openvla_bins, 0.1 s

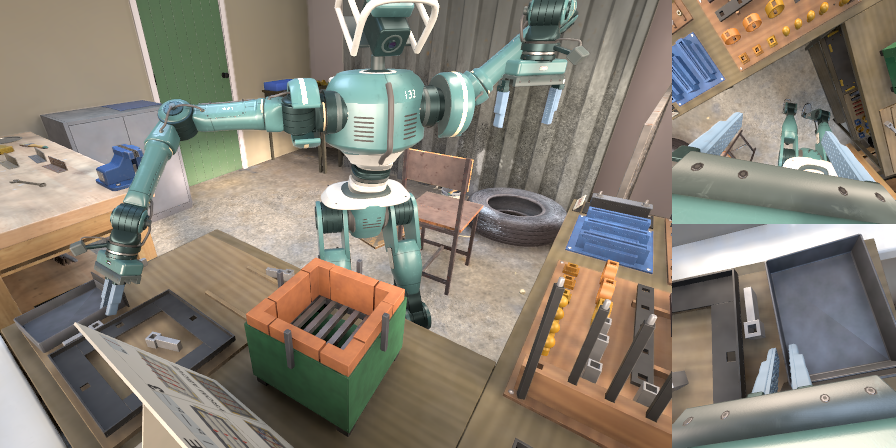R -516 190 812, -26 97 4, -83 -24 50, 15. L 414 -230 788, 2 88 48, -98 11 -17, 110. Base. Camera 574, -2 -88 -48

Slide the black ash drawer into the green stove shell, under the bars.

128 128 128 128 128 128 1 128 128 128 128 128 128 255 128 128 128
